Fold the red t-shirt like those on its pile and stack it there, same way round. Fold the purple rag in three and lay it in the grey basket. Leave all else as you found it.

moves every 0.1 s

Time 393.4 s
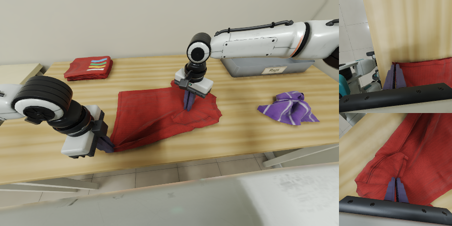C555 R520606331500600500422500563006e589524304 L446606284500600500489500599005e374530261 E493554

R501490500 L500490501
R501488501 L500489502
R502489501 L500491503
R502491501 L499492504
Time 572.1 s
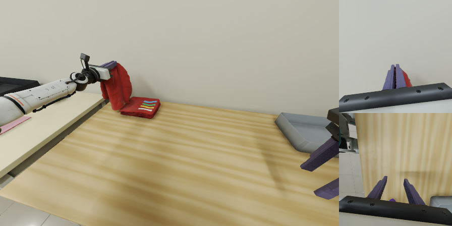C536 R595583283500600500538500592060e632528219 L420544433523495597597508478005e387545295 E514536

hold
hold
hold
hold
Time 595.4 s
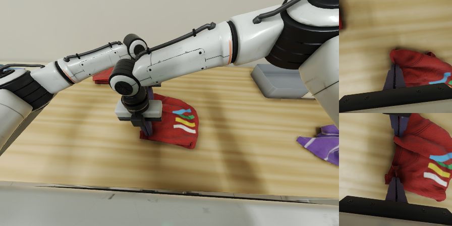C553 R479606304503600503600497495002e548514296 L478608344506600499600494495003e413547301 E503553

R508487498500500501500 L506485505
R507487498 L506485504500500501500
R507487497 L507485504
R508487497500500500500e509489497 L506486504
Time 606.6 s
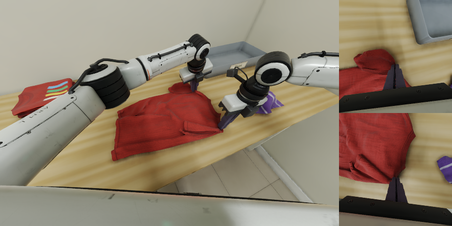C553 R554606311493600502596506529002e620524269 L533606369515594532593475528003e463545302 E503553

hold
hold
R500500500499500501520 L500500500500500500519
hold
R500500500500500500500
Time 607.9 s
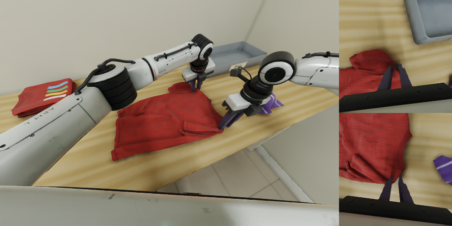C553 R558606312492600501595507529022e621525267 L536607370515594532593475528022e468544300 E503553

R503500501 L503500500
R501498501500500500503 L502499499499500500503
R499496502500501499500 L501496496498501501500
R496490503501503499504 L499490494497501502504
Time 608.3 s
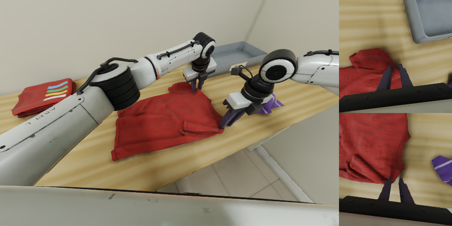C553 R558605313493600501596506528026e621525267 L536605369514594530593477528026e470543300 E503553

R493485505501503499500 L497484492497500501500
R490480506500503499500 L495480489497500501500
R488475507500503499500e488485510 L493475488496501502500e490485504
R485471508500503499504e486482511 L493471486496501502504
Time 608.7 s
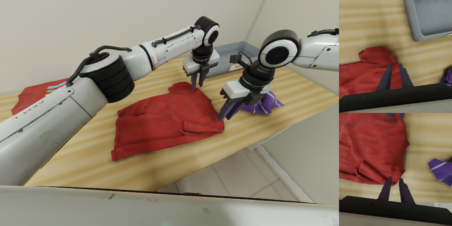C553 R553595316494600502597505523030e618520270 L534595364512596525594481528030e467538301 E503553

R483469508500503499500e484482512 L491468484496500501500
R486475507500502499500e487488510 L492475487497500501500
R493489503e494496505 L496489494
Re499499501
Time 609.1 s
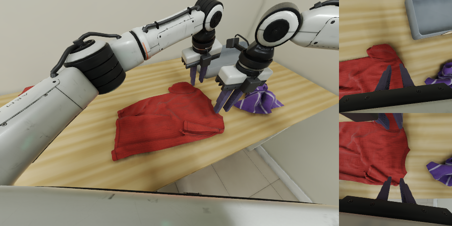C553 R548587318496600502598504521030e613515274 L532587360511597522594482529030e463533303 E503553

L500501500
R500500500
hold
B500500505
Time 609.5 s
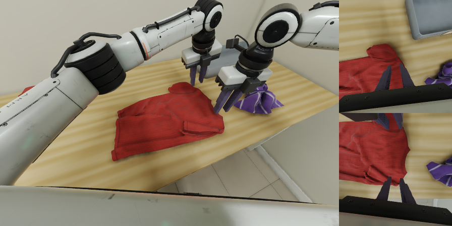C553 R548587318496600502598504521030e613515274 L531587360511597522594483529030e463534303 E503553

B500500518
B500500536
L498500501 B500500550
R498500501 B500500558
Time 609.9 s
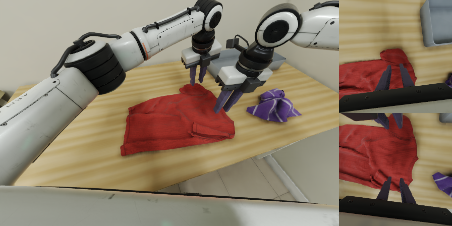C553 R548587318496600502598504521030e614515271 L531587360511597522594483529030e465534303 E503553

B500500557
B500500549
B500500535
R501500499 B500500517
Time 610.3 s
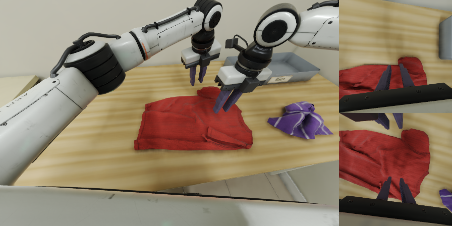C553 R548587318496600502598504521030e613515274 L531587360511597522594482529030e464534303 E503553

R502500499 L502500499
hold
hold
hold
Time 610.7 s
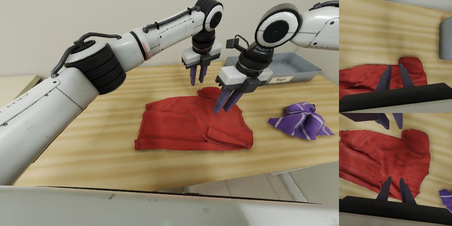C553 R548587318496600502598504521030e613515274 L532587360511597522594483529030e463534303 E503553

R499501498500503500500 L489501489499502501500
R499502497500506500500 L478502477498503501500
R498502496499507499500 L473503472498503501500
R498502496499507499500 L474503472497504502500
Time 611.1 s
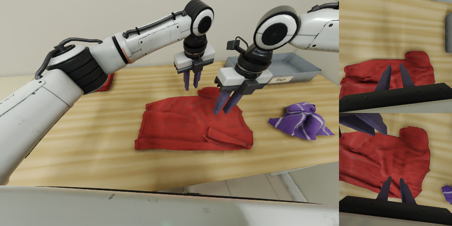C553 R548588317497600502599503512030e613515274 L523588351510598519596485525030e451537306 E503553

R499502496500507500500 L474503472497504502500
R499502496500507500500 L473503472497503502500
R498502496499507499500 L473503472496503502500
R498502496499507499500 L474502472496504502500
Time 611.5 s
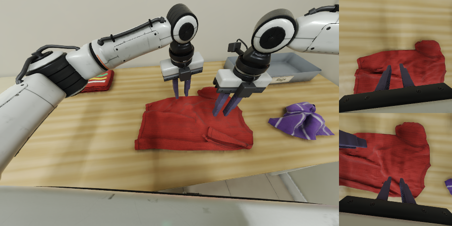C553 R547589315497600501600502502030e613515274 L511589339509598515597488521030e437540307 E503553

R499502496500507500500 L474503472497504502500
R499502496500507500500 L474503472497504502500e474503497
R498502496499507500500 L474502473496504502500e474501496
R498502496499507499500 L474503473496503502500
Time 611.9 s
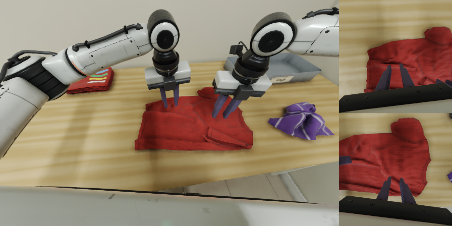C553 R546590313498600501600502491030e612514275 L499591327507599511598491515030e425542305 E503553

R498502496500507499500 L474503472497503502500e474500494
R498502496500507500500 L474503472497504502500e475490494
R498502496500507500500 L474502473497504503500e474491493
R499502497499507500500 L474502473497504502500
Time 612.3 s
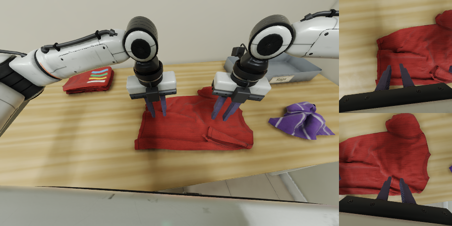C553 R546590312499600501598502480030e612514275 L488591315505600507599495510030e413540302 E503553

R499501497499507499500 L474502473497504502500
R498502496499507499500 L474503473497503502500
R498502496500507500500 L474503473497503502500
R498502496500507500500 L474503473497504502500
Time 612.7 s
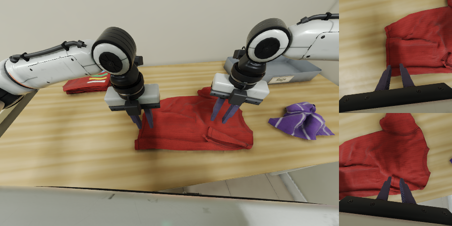C553 R545591310499600500595501469030e611514275 L476593303503600503600497505030e402541298 E503553

R498502496500507499500 L474502473497504502500
R498502496499507499500 L476502475497503502500
Re499496500 L486501485
L496500495
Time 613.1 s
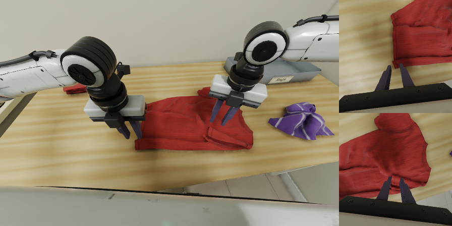C553 R544592309500600500592500462030e611513276 L468593294501600501600499501030e394542293 E503553

L500500499499500501500
hold
L500500501500499500500
R500500499 L500500501500493500500
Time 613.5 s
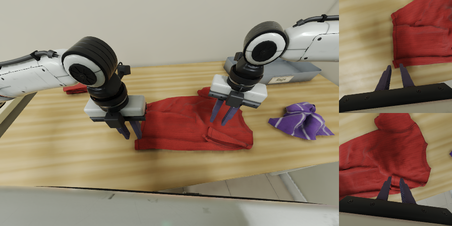C553 R544592309500600499593499462030e611513276 L468594294500600500600500503030e395542293 E503553

R499500499 L501500501500486500500
R499501499 L501501500500483500500
R499501499 L501501501500482500500
R499501499500500499500 L501501501500482500500
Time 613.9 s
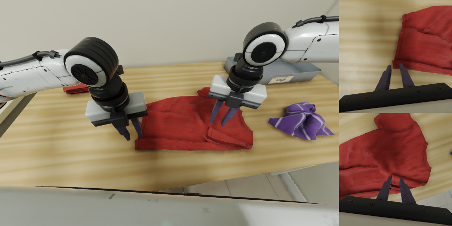C553 R544592308500600499592499462030e610513276 L469594295500600500596500529030e395542293 E503553

R499502499 L501501500500482500500
R499502499 L501501500500482500500
R499502498 L501501500500482500500
R499503498 L501501501499483500500
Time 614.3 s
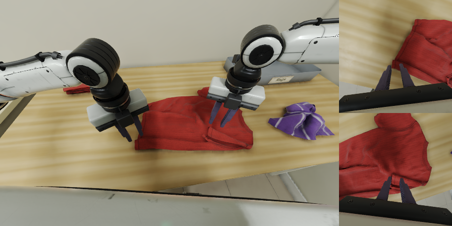C553 R544593307501600499593499462030e610513277 L469594295500600500584500554030e395542293 E503553

R499503499500500499500 L501501501499483500500
R499503500 L501502500500482500500e499497500
R499503499 L501502500500482500500
R499503498499500500500 L502502501500483500500
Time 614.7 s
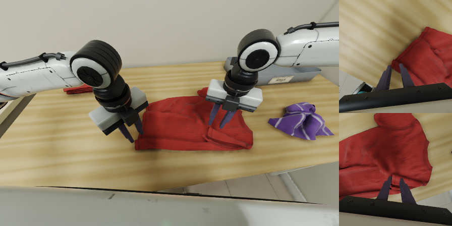C553 R543595307502600499592498462030e609513277 L470595295500600500566500575030e395542293 E503553

R499504499 L502503500500483500500
R499504499 L501503500500482500500
R500503499500500499500 L501502500500482500500
R500503499 L501502501500483500500
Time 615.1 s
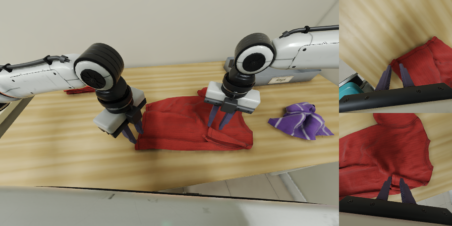C553 R543596307503600499592497462030e608514278 L470596295500600500544500590030e396542294 E503553

R499504499 L501503501500483500500
R499505499 L501504500500483500500
R500506499 L501504500500482500500
R500506498 L501504500500482500500
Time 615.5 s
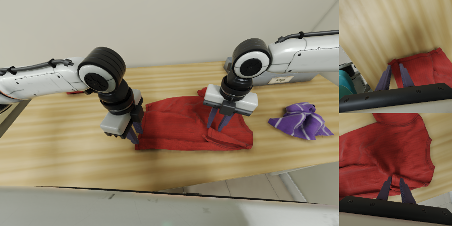C553 R543599306503600499592497462030e608515279 L471598295500600500518500598030e396543294 E503553

R499507498 L501505501500483500500
R499508499 L501508501500488500500
R500509499 L502511501501493500500
R500509499 L502514500501494500500
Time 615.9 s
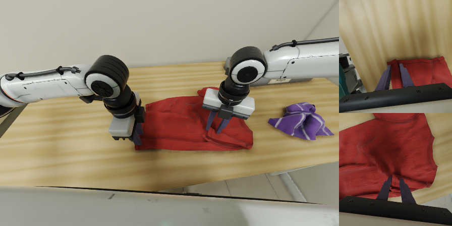C553 R542603306503600499592496462030e608516279 L471602296500600501501499600030e397545294 E503553

R500508499 L501515500501495500500
R500508500 L500514501501497500500
R500509500 L499511500
R500509500 L500509500
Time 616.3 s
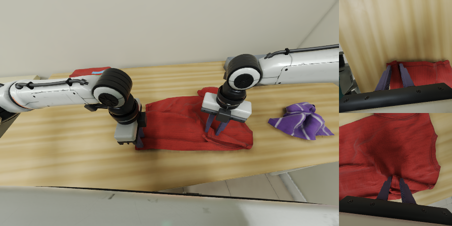C553 R542606305503600498592496462030e608518280 L471608296500600502497498600030e397549293 E503553

R499508500500500500495 L500507500500500500495
R499505500 L500505499
R499502500500500500490 L500502498500500500490
R499501501 L500501496
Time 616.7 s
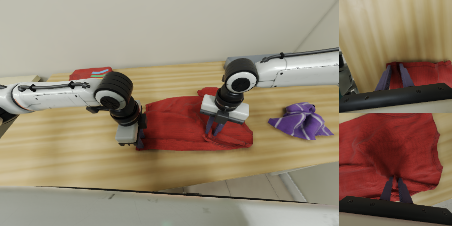C553 R542608305503600498592496462020e607519281 L471609295500600502497498600022e397549293 E503553

R499500501500500500492 L500502496500501500490
R499500501 L500502497500500500492
R499500501500500500494 L500501496500500500490
R498500501500500500494 L500501496500500500494
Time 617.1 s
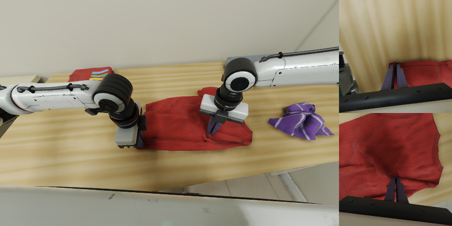C553 R542608306504600498592496462005e607519281 L471609294500600502497498600004e397550293 E503553

R498500501 L500501495500500500495
L500501496
hold
R499501500500500500490
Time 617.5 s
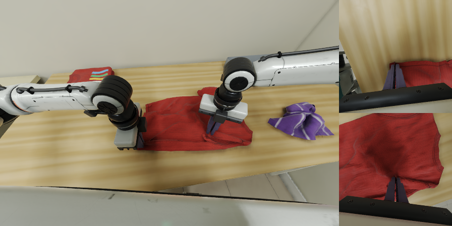C553 R541608306504600498592496462004e606519282 L471609293500600502497498600004e397550293 E503553

L500501499499500500490
R500500500
hold
R500500501500501501500 L500501500
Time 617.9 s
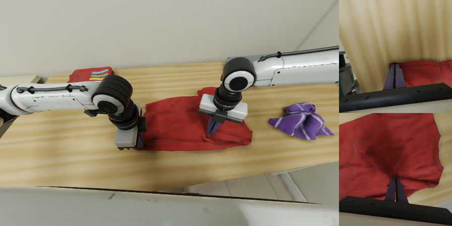C553 R541608306504600498592496462004e606519282 L471609293500600502497498600003e397550293 E503553

R502496503500504501500 L500498501
R504491506500506500500 L500495502
R505488507500507500500e501491496 L499493503
R505488507500508500500 L499492504e501491502
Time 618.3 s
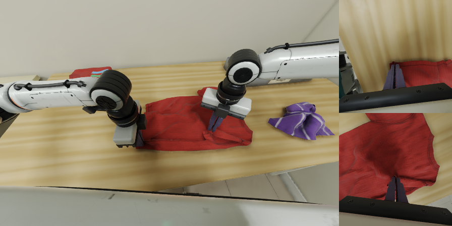C553 R543604308503600498588497454004e607517280 L471606294500600501497499600003e397548293 E503553

R505488508500508500500 L500492504e501491502
R504488508500507500500 L500492504
R504488507500507499500 L500493504
R505489507500508499500 L500493503
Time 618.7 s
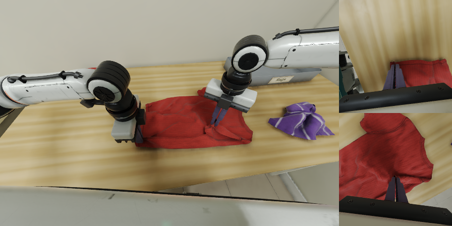C553 R545598312503600498583496444004e608515279 L471603295500600501497499600003e397546294 E503553

R505489507500508500500 L500492503
R505488507500508500500 L499492504
R504488507501508500500 L499493504
R504489506500507500500 L500493503
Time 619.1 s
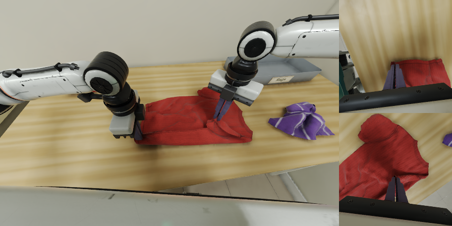C553 R547593315503600498575496434004e608513278 L471600297500600501497499600003e397544294 E503553

R503493504500504500500 L500496502
L500499501
hold
hold
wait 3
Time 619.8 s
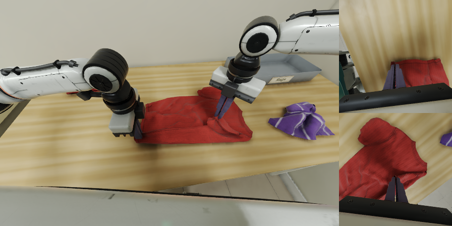C553 R547592315503600498574496433004e608512278 L471599297500600501497499600003e397543294 E503553

R502501505500502500500 L500501503
R504501510500503500500 L499501506
R504501512500504500500 L499501507
R504502511500504500500 L499501507
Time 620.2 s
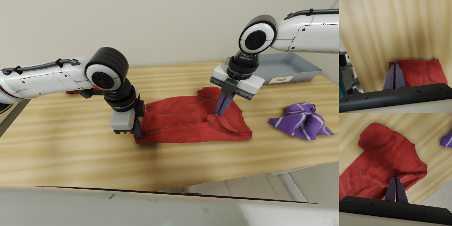C553 R549592319502600497571496429004e608513278 L471599300500600501497499600003e397543294 E503553

R504503511500503500500 L500501507
R504503511500503500500 L500501507501500500519
R503502510500504500500
R503502508501504500500 L499501503500500500500
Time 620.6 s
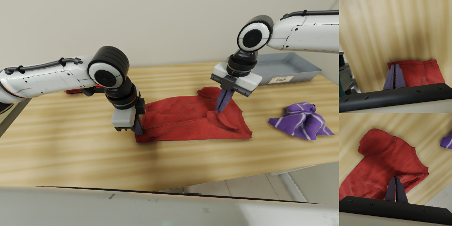C553 R550593324502600497567496426004e607514280 L471600302500600502497498600003e397544294 E503553

R503503508 L499503506
R503504508500502500500 L500504511
R503505508500502500500 L500505513
R503506508500502500500 L499505513
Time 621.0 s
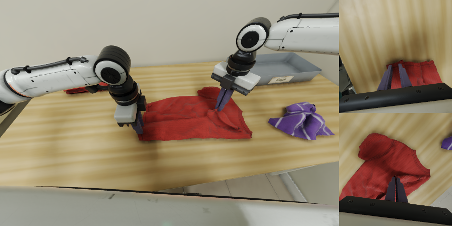C553 R552595327502600497565496424004e606515280 L471602306500600501497499600022e397544294 E503553

R502506507500502500500 L499505512
R502506507500502500500 L499505511
R502507507500502500500e497499502 L500506511
R503508507500502500500e497499502 L500506510
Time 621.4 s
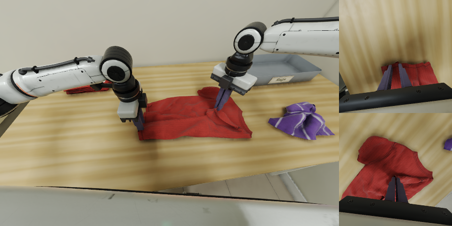C553 R553598330502600497562496422004e605516282 L470604312500600501497499600022e397545294 E503553

R503509506501502500500e498504503 L499506510
R502509505501503500500 L499506509
R502509505 L500505509
R502510505500502500500 L500504508
